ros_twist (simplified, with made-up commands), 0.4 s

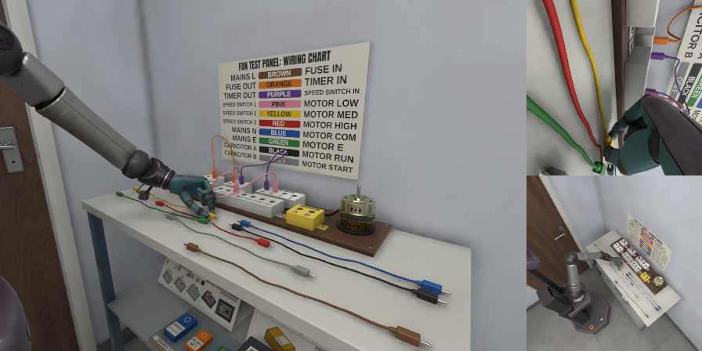R 562 -5 14, -2 -79 -62, 100 -2 0, 0, tips 14 35 124, 16 57 125, 7 43 72, -10 40 63, -21 39 58. Base. Camera 107 -543 302, 77 59 -25, 60 -80 0

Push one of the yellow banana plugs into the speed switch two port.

twist: {linear: {x: 0.000, y: 0.017, z: 0.061}, angular: {x: 0.00, y: 0.00, z: 0.00}}
gripper: {position: 0.000}
thumb: {thumb_x: 0.000, thumb_y: 0.000, thumb_z: 0.000}
index: {index_x: 0.000, index_y: 0.000, index_z: 0.000}
middle: {middle_x: 0.000, middle_y: 0.001, middle_z: -0.011}
ring: {ring_x: 0.000, ring_y: 0.000, ring_z: -0.011}
little: {little_x: 0.000, little_y: 0.000, little_z: -0.006}
cmd_vel: {linear: {x: 0.000, y: 0.000}, angular: {z: 0.000}}
